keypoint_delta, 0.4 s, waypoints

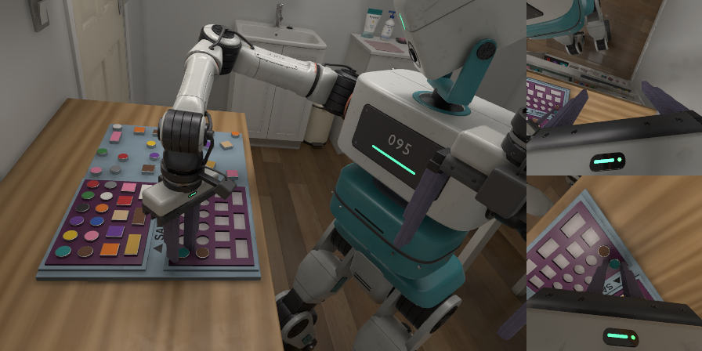R -80 525 463, 0 100 0, -62 0 -79, 31. L 270 298 262, 0 100 0, 56 0 -83, 128. Base. Camera 562, 9 58 81, 99 -15 0

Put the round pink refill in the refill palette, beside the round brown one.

R498484502503500504497500497 L500500500 B500500500
